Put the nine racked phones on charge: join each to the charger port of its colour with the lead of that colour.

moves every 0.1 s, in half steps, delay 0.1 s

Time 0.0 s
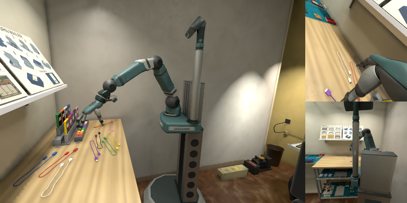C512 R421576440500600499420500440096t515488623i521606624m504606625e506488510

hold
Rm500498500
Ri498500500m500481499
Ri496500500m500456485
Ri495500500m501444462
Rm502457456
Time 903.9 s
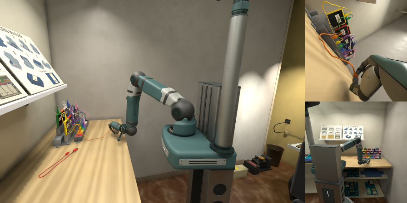C512 R424619526456568559436430532000t517537606i519556608m507544567e480514478

R500500500
hold
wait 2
Rt500501500i500499500
Rt500499500i500501500
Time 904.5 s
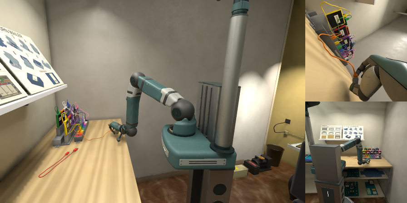C512 R424619526455567560437429532000t517537606i519556608m507544567e479516479

Rt500497500i500502500
Rt500495500i499504499
Rt500496500
Rt500498500i499504500m500500502
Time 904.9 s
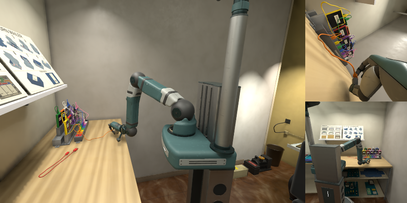C512 R424619526455567560437429532003t517533606i518559608m507544567e479516479

Rm500500505
Rt501499500i500502500m500500506
R511498494t500498501i500502500m500500505
R527496487500502500500
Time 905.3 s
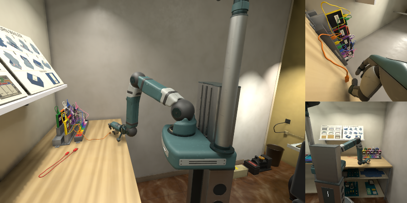C512 R424619526455567560437429532006t518532606i518563608m507543572e480515479

R533494483496502495500t500496500i500503500
R526494488489500487500t500497500m500500501
R515494493482500476500
R506494498475500468500
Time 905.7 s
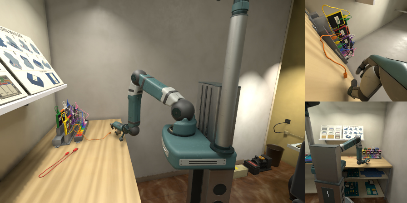C512 R430618523459571558434434535011t518529606i518565608m507543573e481511478

R502494499472498463500
R500492500471498461500
R498492501468498460500
R500494500468498460500
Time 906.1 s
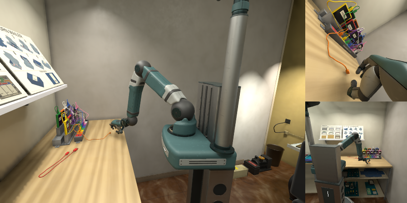C512 R431617523479588542420460544012t518528606i518566608m507543574e488498472

R500496500472498465500
R500498500476498472500
R499498498486498481500
R499500498493498492500
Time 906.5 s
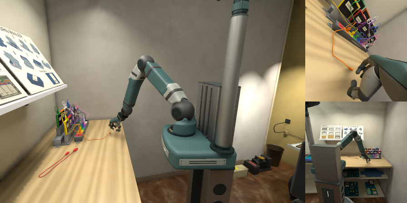C512 R432617522504598521412493548012t518528606i518566608m507543574e491491469

hold
hold
hold
hold
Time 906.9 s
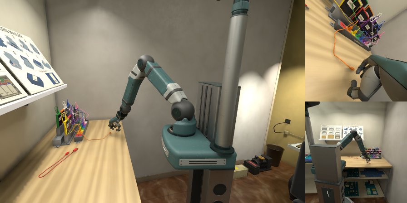C512 R432617522506598520412496547012t518528606i518566608m507543574e491492469

hold
hold
hold
R489502504510488497500t500501500i500499500
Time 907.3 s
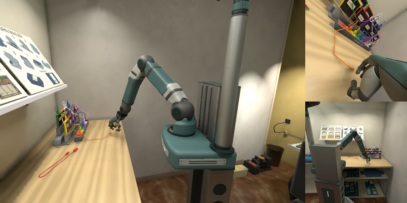C512 R432617522506598520412496547012t518528606i518566608m507543574e491492469

R477506507520476496500t500503499i500497499m500500499
R467510508528468495500t499500500i499500500m499500500
R461510510534466494500t500502499i500498499m500500499
R465512509531468492500t500500501i500500501m500500501
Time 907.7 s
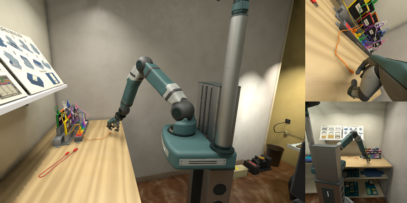C512 R427618524505593536405493530010t517529606i518564607m506543574e487495470

R471514507525474494500
R483520505516484497500
R493524504508494500500
R497524505
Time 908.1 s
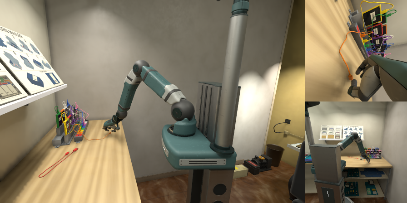C512 R422622526501586551401494513009t517530607i518564608m506543574e484501471

R499524504
hold
R501504502t500505500i500494500
R500500500
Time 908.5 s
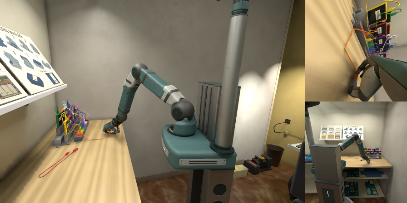C512 R421625527501586552401493513009t517530607i518564608m506543574e482503472

Ri501494499
Ri501494499
Ri501494500
Rt500502499
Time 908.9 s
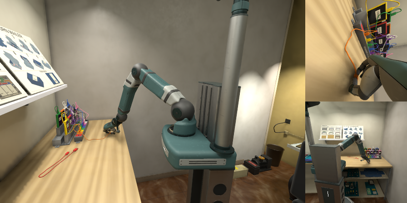C512 R421626527501586552401493513001t517534607i519557608m506543574e482503472

Rt500499499i500500499
Rt500501497i500499497m500500497
Rt501501498
Rt501504499i501496499m500500497
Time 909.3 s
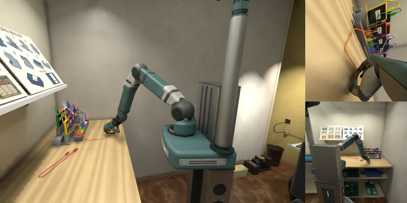C512 R421626527501586552401493513000t517534605i519555607m506543573e482503472

Rt501503500m500500497
Rm500500497
Rt500503499m500500497
Ri500496498m500500497
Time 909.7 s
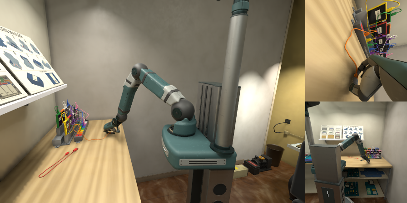C512 R421625527501586552401493513000t518535606i519554608m507543569e482503472

Rm500500497
R501496504
R505480515497504499500m500501498
R507464529496508499500
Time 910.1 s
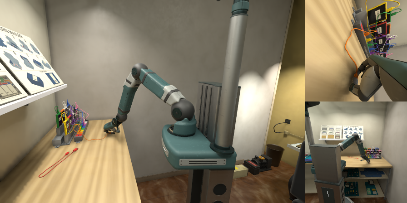C512 R421625527501586552401493513000t518535606i519554608m507543566e483503472

R505456542494510500500
R503458556493512498500
R501468571493512498500
R498478580496514499500
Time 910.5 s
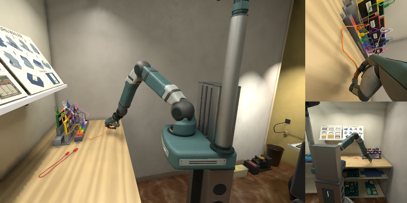C512 R423616538506588547402495522000t518535606i519554608m507544565e487500474

R497486585496512501500
R498488587496512501500
R500488588498512501500
R504488585498512501500
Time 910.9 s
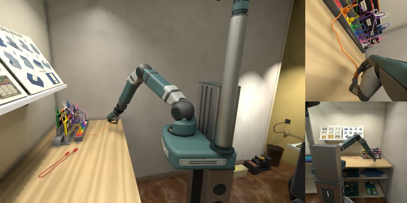C512 R422613553510589544405496530000t518535606i519554608m507544565e488504479

R506488586496512501500
R509488583496512501500
R510490570498510501500
R509492556498508501500
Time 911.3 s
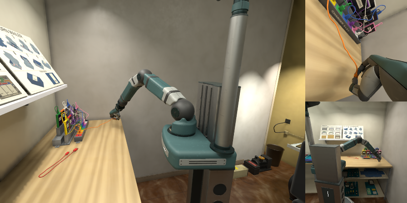C512 R424611574514591540408497540000t518535606i519554608m507544565e490514487

R504494532
hold
hold
hold
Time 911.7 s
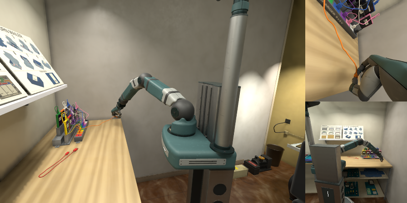C512 R424610579515591538409497542000t518535606i519554608m507544565e490517489

hold
R494520495496500499500t500502500i501495497m500500499
R491540490493502498500
R488552487491502499500i501496497
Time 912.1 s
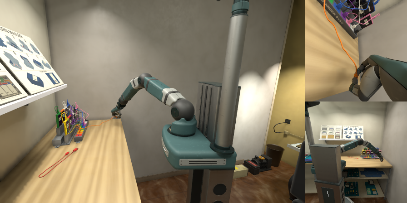C512 R424613578516592537409498542000t518535606i519554608m507544565e489520490

R488550487491502499500m500500501
R490542488491502499500
R491534492494502500500
R494530494496502499500
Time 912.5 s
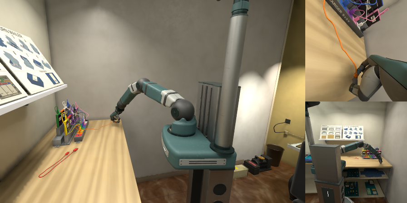C512 R422623576517594531410502544000t518535607i519554608m507544565e487527491

R496526493496500499500
hold
R499506498
hold
